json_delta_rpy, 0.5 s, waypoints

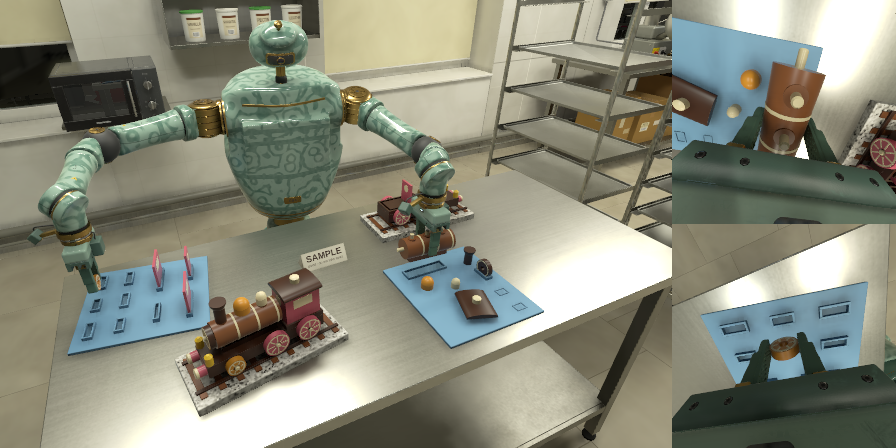R 540 -537 83, 0 0 -100, -100 -6 0, 37. L 621 275 92, 0 0 -100, -99 -11 0, 53. Base. Camera 1460 -175 719, -83 21 -52, 25 97 -1

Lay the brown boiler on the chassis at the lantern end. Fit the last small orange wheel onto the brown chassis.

{"right": {"position": {"x": -10.1, "y": 114.7, "z": 35.9}, "rotation": {"roll": 0.1, "pitch": 0.2, "yaw": 17.0}, "grip": 0.29}, "left": {"position": {"x": -22.5, "y": 9.3, "z": 23.9}, "rotation": {"roll": 0.0, "pitch": 0.0, "yaw": -29.3}, "grip": 0.43}, "base": {"forward": -0.1, "left": 0.0, "turn_left": 0.0}}
